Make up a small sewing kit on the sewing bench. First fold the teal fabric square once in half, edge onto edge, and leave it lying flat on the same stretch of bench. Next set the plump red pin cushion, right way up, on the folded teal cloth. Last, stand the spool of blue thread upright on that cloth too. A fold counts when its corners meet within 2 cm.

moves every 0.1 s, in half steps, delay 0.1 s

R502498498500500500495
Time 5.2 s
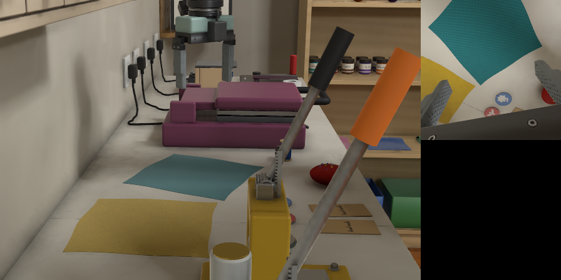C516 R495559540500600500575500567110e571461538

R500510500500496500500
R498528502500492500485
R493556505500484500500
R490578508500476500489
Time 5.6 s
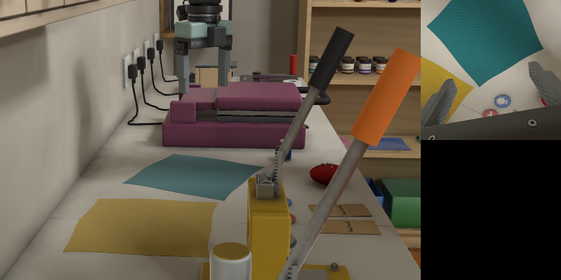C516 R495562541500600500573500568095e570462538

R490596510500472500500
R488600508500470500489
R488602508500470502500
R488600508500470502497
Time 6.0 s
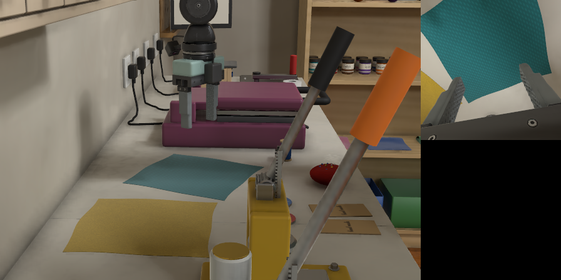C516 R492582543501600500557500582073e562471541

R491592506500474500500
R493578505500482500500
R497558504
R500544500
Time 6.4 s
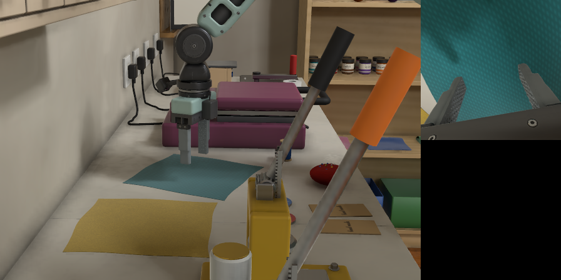C516 R490600544501600500544500590070e553482544

R500532498
R500526498
R502518500502498500500
hold
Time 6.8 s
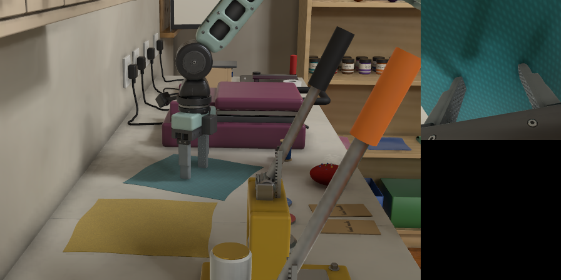C516 R490606544500600500544500590070e551487544

hold
R502502498500502500490
R502502498500502500490
R502500498500500500490
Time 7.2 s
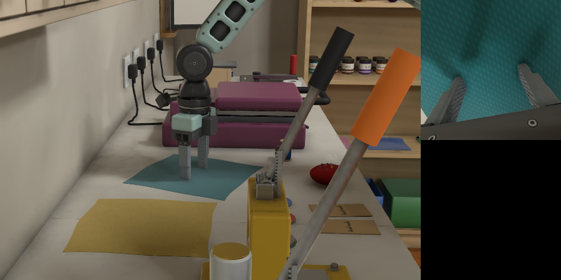C516 R490607544500600500543500590070e550487544

hold
R502500500500500500490
R502500498500500500490
R500500498500500500490
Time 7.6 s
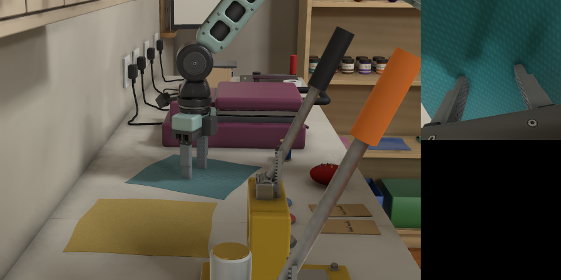C516 R490607544500600500543500590060e550487544

R500500498500500500490
R502500498500500500490
R502500498500500500490
hold
R500500498500500500490
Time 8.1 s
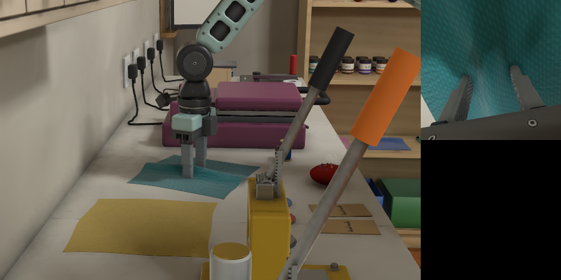C516 R490607544500600500543500590040e550487544

R500500500500500500490
R502500500500500500490
R502500500500502500490
R502500498500502500490
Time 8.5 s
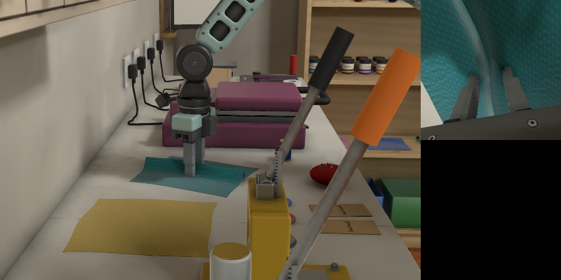C516 R490607544500600500543500590030e550487544

hold
hold
R500500500500500500490
R502500500500500500490
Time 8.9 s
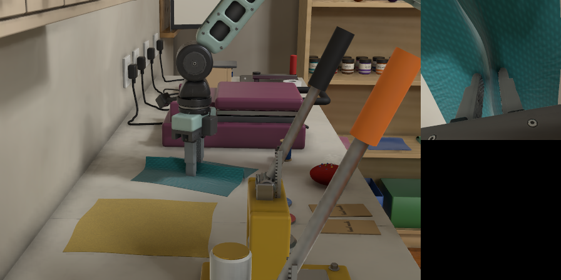C516 R490607544500600500543500590011e550487544

R502500500500500500495
R502500498500500500495
R502500498500500500495
hold
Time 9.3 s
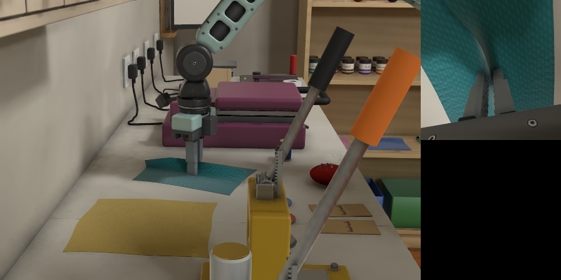C516 R490607544500600500543500590009e550487544

hold
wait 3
R506484509
R512468521
R517454536
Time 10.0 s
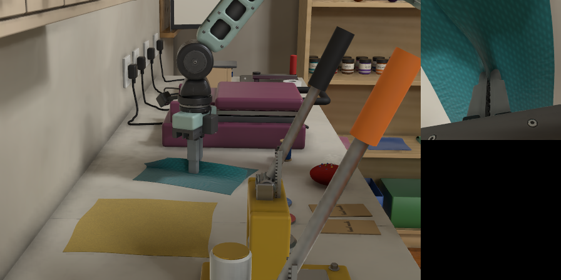C516 R491606545500600500543500590002e551487545

R524454544
R525450550
R524448545
R514444523
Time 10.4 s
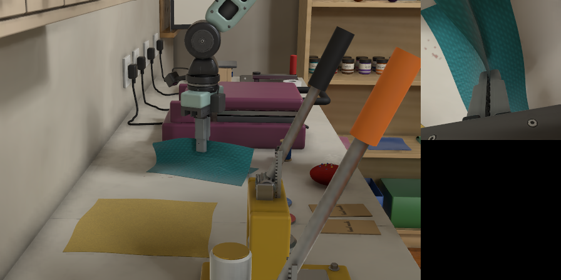C516 R495596554500600500543500590002e556479549

R502446498
R485464464
R473484440
R468496424
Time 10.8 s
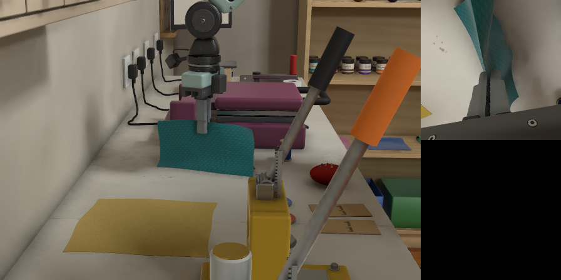C516 R495587554500600500543500590002e560474550

R466498426
R466502426
R467508428502500500500
R470520435511500496500
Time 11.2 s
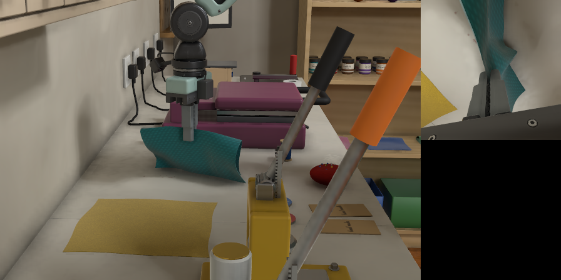C516 R487587538500600500543500590002e556477541

R475532442520500492500
R478542449525500489500
R480542455525500489500
R485544462525500489500
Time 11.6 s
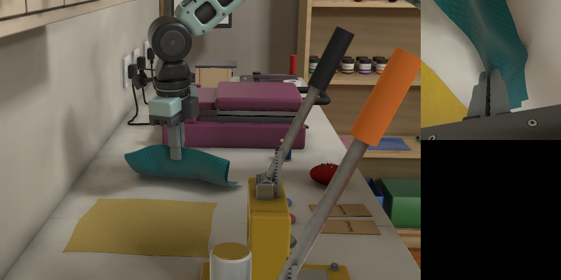C516 R482593528505599511543488589002e550487529

R487542471522500490500
R490538478520500492500
R493532482518500493500
R496520487511500496500
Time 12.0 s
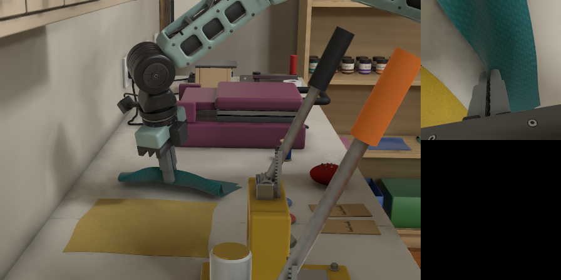C516 R479602521513595528541469586002e545503518

hold
hold
hold
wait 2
R502496498
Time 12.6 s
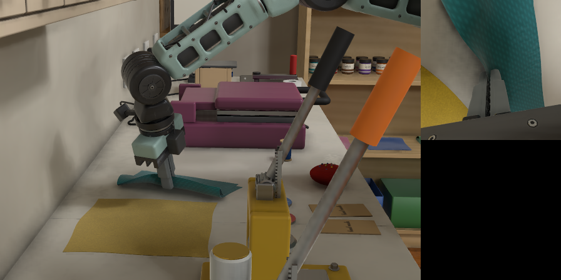C516 R479604520515594531541466585002e544508515

hold
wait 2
R502500500500500500518
hold
hold
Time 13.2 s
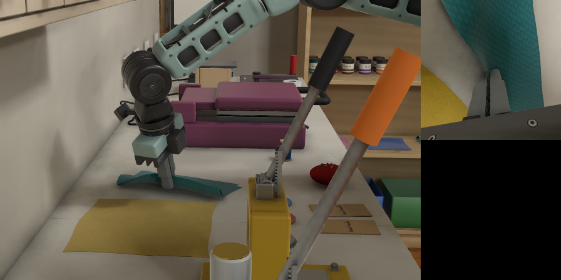C516 R479604520515594531541466585002e544508515

hold
hold
hold
R500494498500500500504
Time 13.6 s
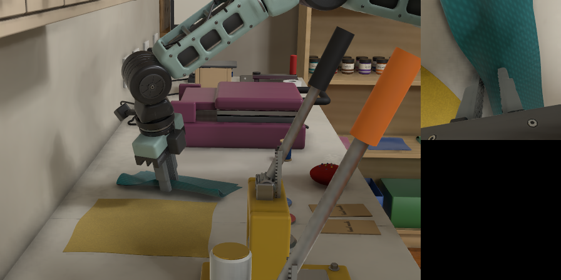C516 R479604520515594531541466585020e544508515

R499478494491500504500
R496460487480500510505
R497446485471500515500
R505444483466500516507
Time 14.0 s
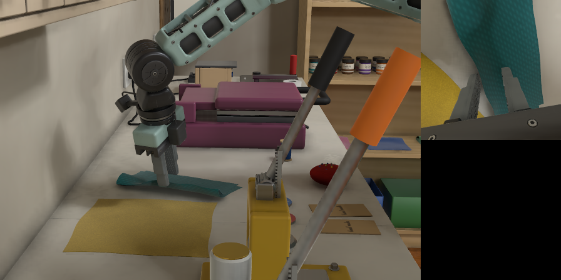C516 R478599518510597522542475587029e545503517

R527452489473500513500
R551462498482500509509
R582478508
R603488514496500501510
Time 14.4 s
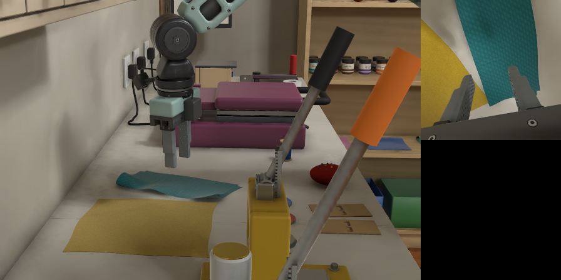C516 R485591517502600506543494590045e551486525

R615494517
R619494517498500502509
R619496517
R617496517498500500509
